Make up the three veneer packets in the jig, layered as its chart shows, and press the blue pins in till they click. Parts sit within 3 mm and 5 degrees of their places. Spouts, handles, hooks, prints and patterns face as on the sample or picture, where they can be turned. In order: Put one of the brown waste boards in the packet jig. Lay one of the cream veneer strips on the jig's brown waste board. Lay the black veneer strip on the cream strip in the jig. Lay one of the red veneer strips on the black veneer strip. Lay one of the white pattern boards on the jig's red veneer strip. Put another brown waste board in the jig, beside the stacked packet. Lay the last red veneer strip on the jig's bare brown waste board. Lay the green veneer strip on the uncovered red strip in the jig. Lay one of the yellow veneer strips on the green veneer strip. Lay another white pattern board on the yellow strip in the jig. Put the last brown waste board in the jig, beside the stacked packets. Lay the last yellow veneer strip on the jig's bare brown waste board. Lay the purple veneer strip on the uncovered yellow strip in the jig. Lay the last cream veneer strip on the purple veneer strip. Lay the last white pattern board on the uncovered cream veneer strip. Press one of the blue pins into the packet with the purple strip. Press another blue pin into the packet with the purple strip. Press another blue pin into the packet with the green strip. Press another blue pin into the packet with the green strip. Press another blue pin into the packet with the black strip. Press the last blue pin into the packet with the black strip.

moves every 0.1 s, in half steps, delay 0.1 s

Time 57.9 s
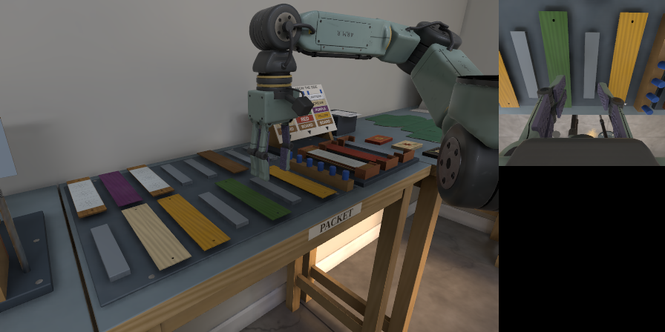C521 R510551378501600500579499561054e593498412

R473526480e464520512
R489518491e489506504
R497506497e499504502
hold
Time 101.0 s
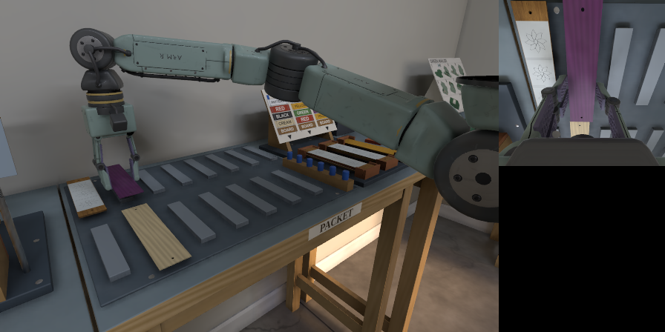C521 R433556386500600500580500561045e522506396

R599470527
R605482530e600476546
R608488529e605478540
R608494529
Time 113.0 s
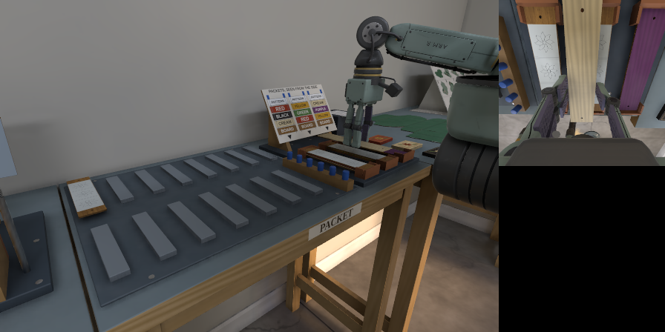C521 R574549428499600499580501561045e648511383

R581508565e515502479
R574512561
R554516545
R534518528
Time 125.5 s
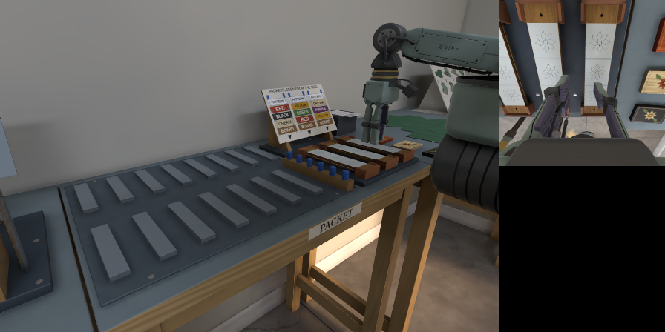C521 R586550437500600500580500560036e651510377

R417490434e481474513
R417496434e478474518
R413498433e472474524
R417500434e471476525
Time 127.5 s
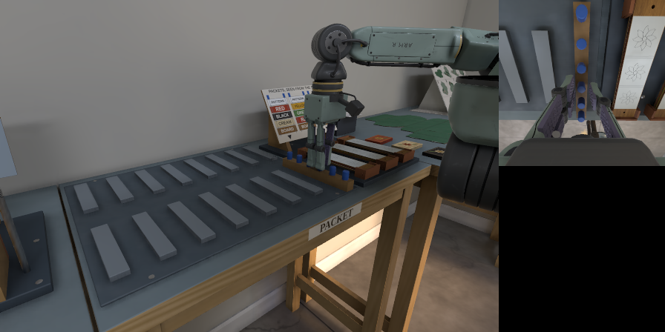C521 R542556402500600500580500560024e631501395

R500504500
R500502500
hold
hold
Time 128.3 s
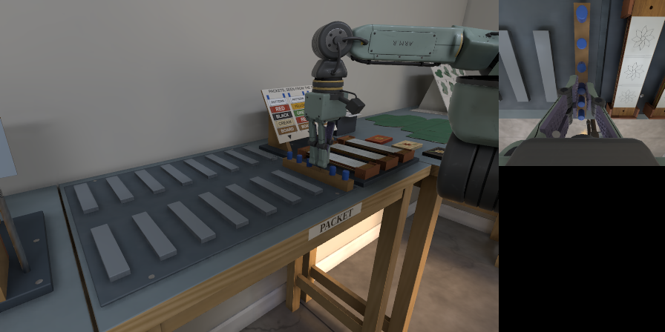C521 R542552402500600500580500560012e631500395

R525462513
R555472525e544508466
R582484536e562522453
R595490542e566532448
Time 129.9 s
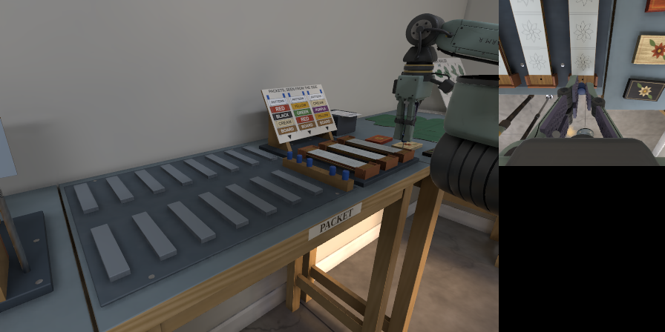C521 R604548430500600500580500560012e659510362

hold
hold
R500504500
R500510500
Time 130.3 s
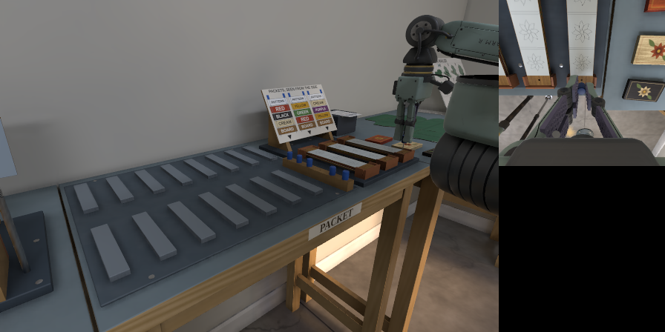C521 R604549430500600500580500560012e659510362

R500514500
R498514499
R498518499
R500520500
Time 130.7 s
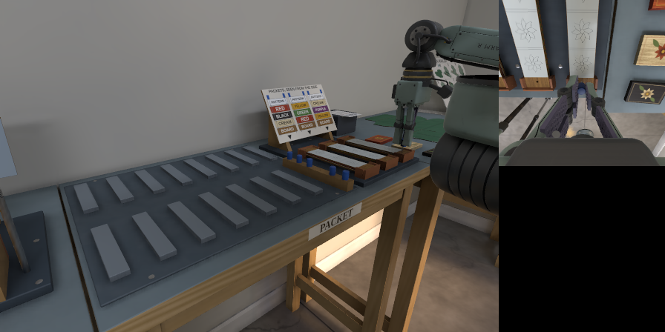C521 R603551430500600500580500561012e660511362

R502522501
R500524500
R498522499
R498524499
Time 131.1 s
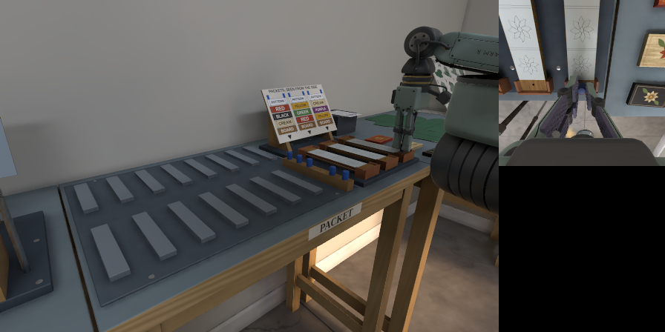C521 R604555430500600501580499560012e660513362

R500518500
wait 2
R500508500
R498500499
R498498499
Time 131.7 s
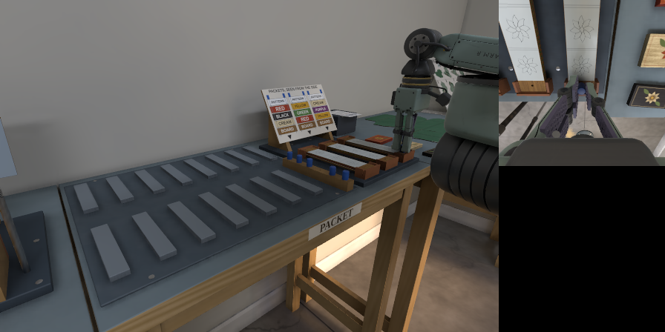C521 R604555430500600501580500560012e660513362

R498496499
hold
hold
R500498500499500502512
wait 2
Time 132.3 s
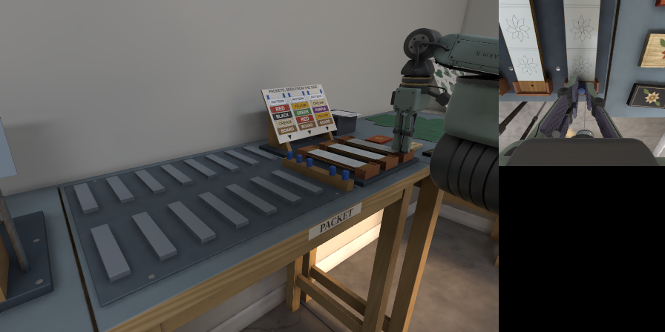C521 R604555430500600500580500560013e660513362

hold
hold
hold
hold
R500484500
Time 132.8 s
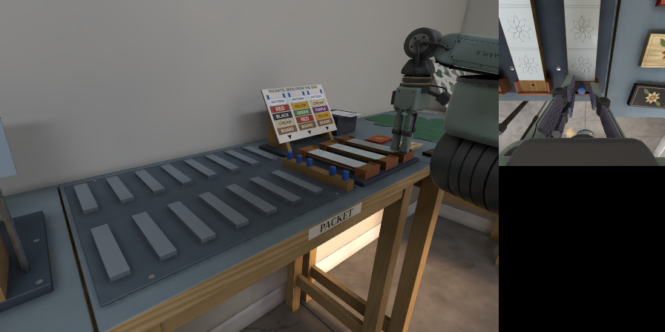C521 R604555430500600500580500560024e660513362

R494468498
R471464491
R446472484
R418482474e479472529
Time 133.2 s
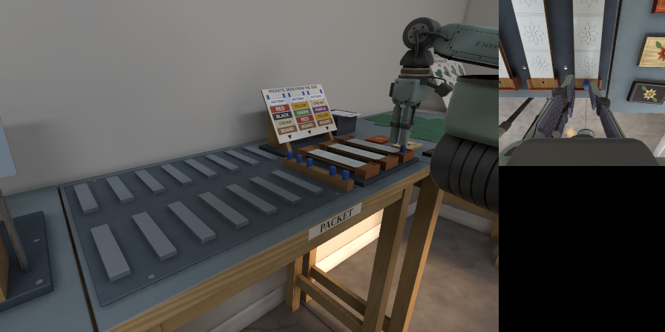C521 R598548428500600500580500560024e658510364

R397490467e471466538
R390496466e465466546
R386498465
R389500465
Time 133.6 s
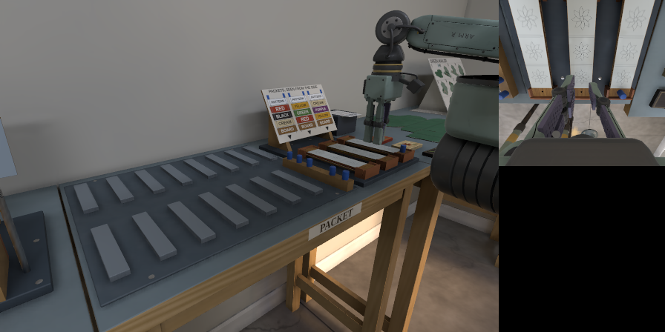C521 R579547422500600500580500560024e653504371

R389500465
R386502465e438484568
R390504466e433498575
R395508467e430496569
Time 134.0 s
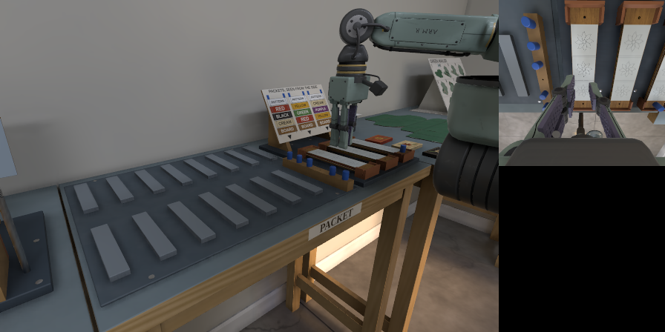C521 R555547415500600500580500560024e641499384

R406512472e430490556
R433518478e449508546
R459518487e468530539
R483512496e487528523
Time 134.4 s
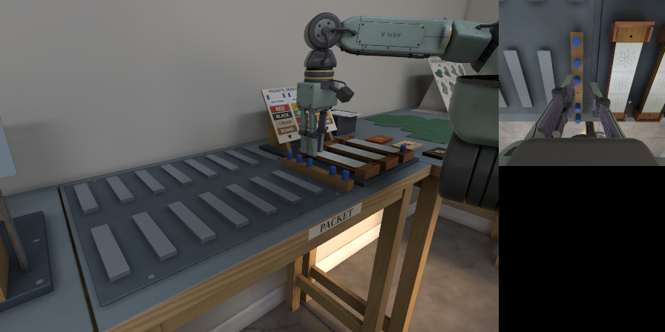C521 R538550409500600500580500560024e627498397

R496504499e496514507
hold
hold
hold
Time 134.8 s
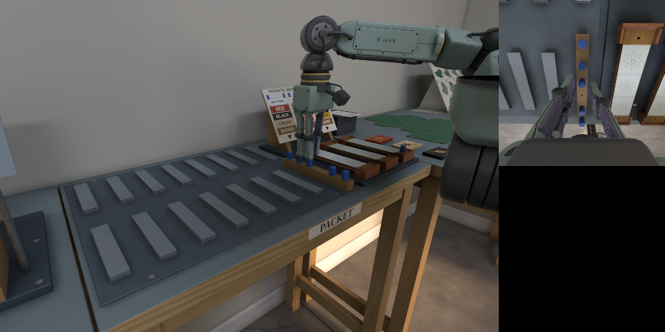C521 R536551409500600500580500560024e626502400

hold
R502500501
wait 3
R501514498
R501528498
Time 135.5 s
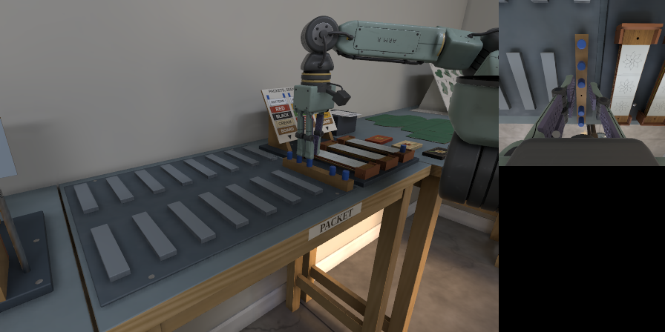C521 R537551409500600500580500560024e626502400

R501528498
R500518500501500498476
R500510500
R500506500500500500500
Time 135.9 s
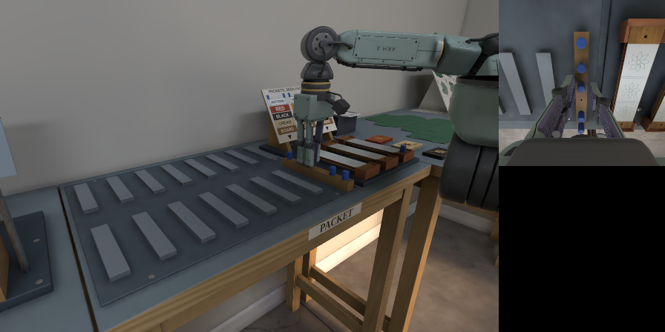C521 R537556409500600500580500560023e626504400

hold
hold
hold
hold
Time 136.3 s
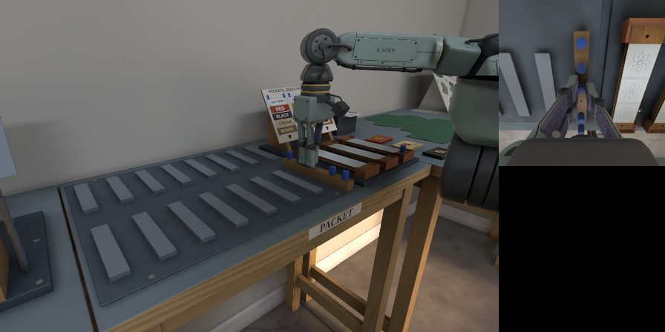C521 R537556409500600500580500560012e626504400

R500488500
R500476500
R500462500
R503456505
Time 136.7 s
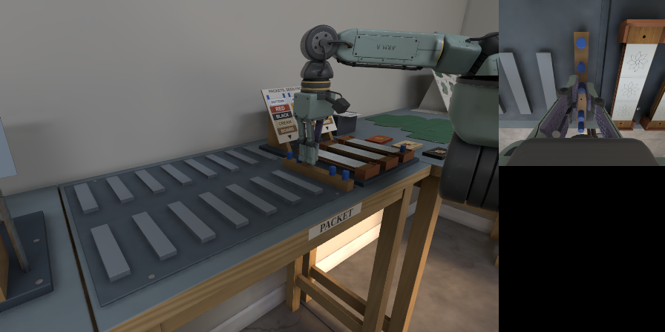C521 R537554409500600500580500560012e626503400

R518462525
R536472548
R554484570e530510483
R562490585e531512481
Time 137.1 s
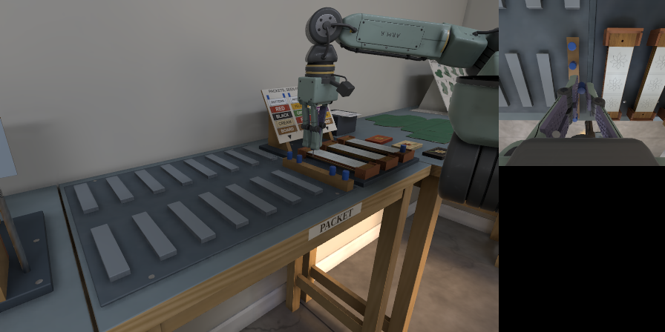C521 R541546414500600500580500560012e628502398

R565494590
R567498592
R567500592
R570500591
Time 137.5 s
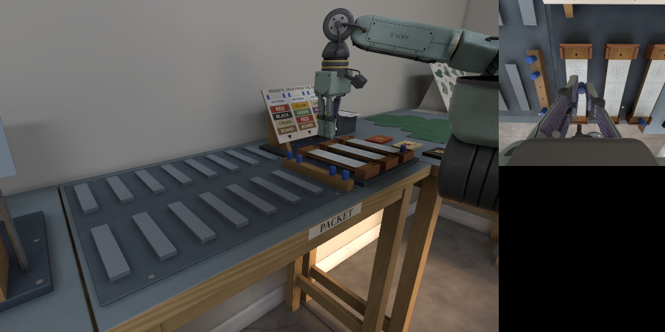C521 R556545434499600499580501560012e634507395

R569502593
R569504593
R564508586
R557512578
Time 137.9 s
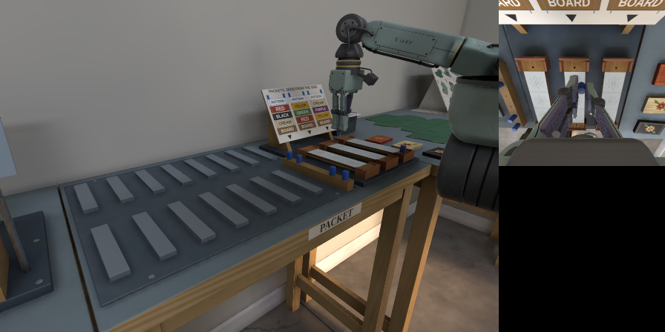C521 R569545451499600499580501560012e635509396

R538516557
R523518535
R510512516
hold
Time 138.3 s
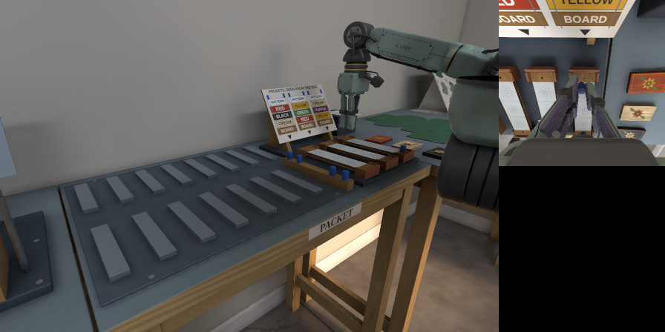C521 R578548464500600500580500560012e634512397

hold
hold
hold
R500506500
R498510499
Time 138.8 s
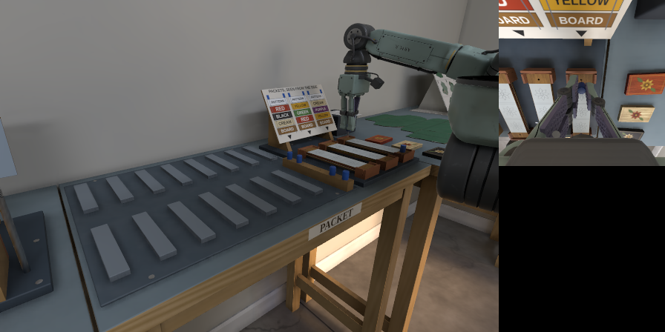C521 R578548464500600500580500560012e634512397

R500514500
R500514500
R500518500
R500520500
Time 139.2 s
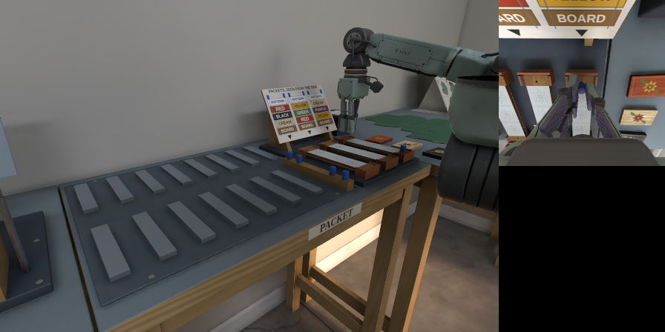C521 R578551464500600500580500560012e634513397

R500522500
R500526500
R500524500
R500528500
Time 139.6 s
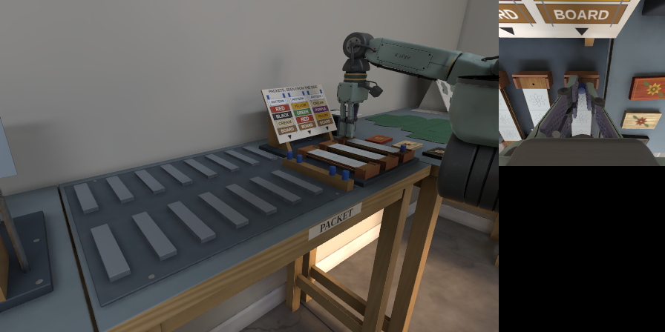C521 R578554464500600501580500560012e635515397

hold
R500520500
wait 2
R500510500
R500500500
R500498500
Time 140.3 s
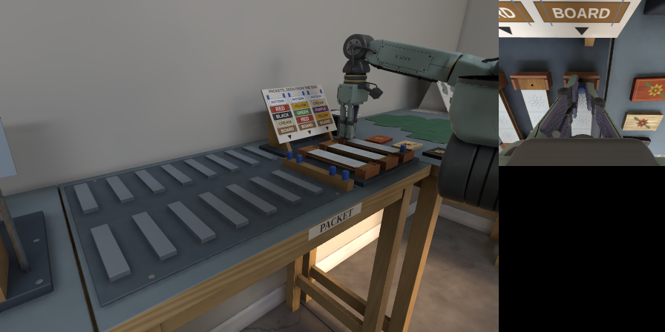C521 R578555464500600501580500560012e635515397

hold
hold
R500498500500500500512
hold
hold
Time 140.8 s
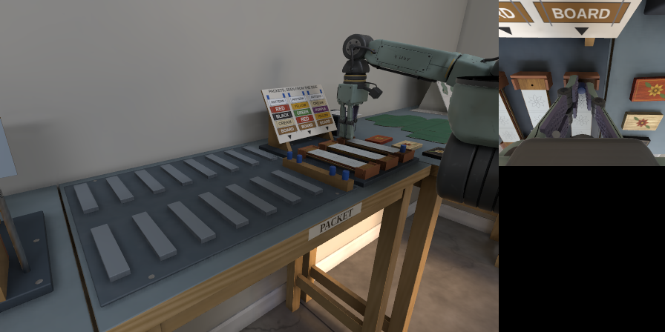C521 R578555464500600500580500560012e635515397

R500500500
hold
hold
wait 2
R500484500
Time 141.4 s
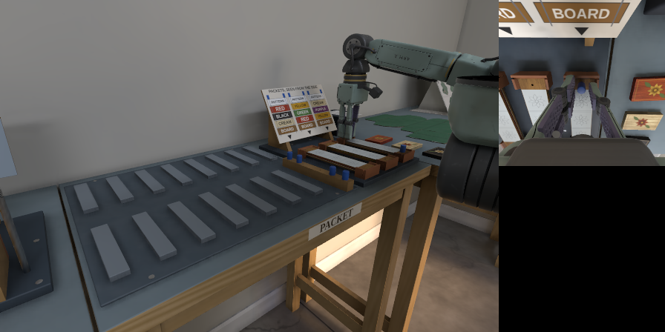C521 R578555464500600500580500560024e635515397

R497468497
R480464483
R458472466
R435482449e492480501
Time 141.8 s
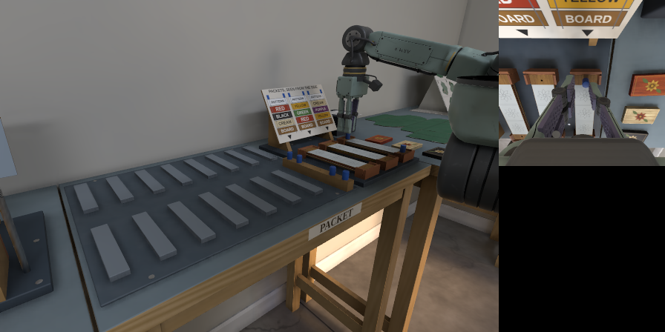C521 R575549462500600500580500560024e634512397

R420490437e486480504
R414494432
R411496429
R411500429
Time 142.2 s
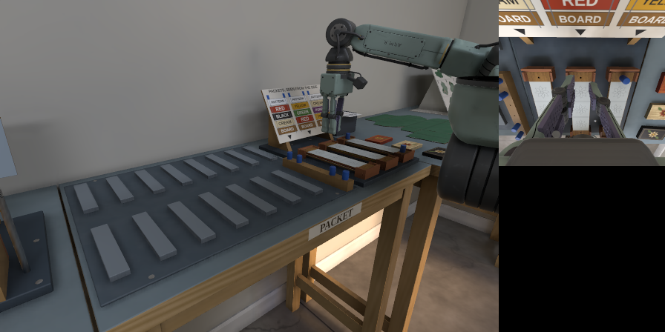C521 R559547449500600501580499560024e631508398

R411502429
R414502432
R414504432
R421508435
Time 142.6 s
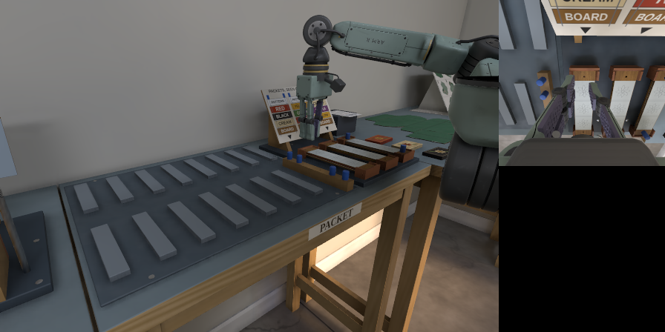C521 R538547432500600501580499560024e622505404

R429514441
R449516458e469490513
R469518475
R488512490
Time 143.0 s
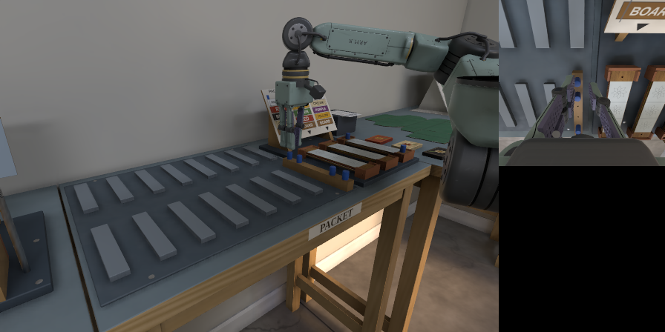C521 R527550423500600500580499560024e614503407

hold
hold
hold
R500514500
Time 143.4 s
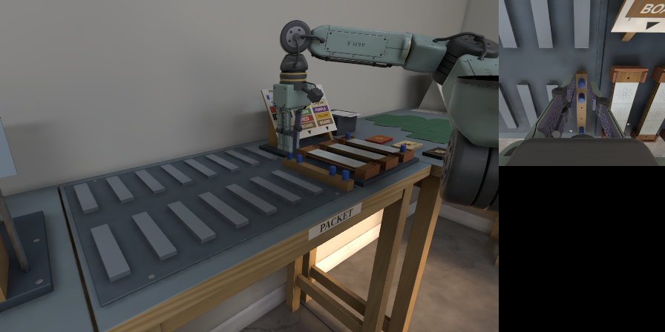C521 R526551422500600500580500560024e614504407

R500526500
R500526500
R500518500500500500476
R500510500
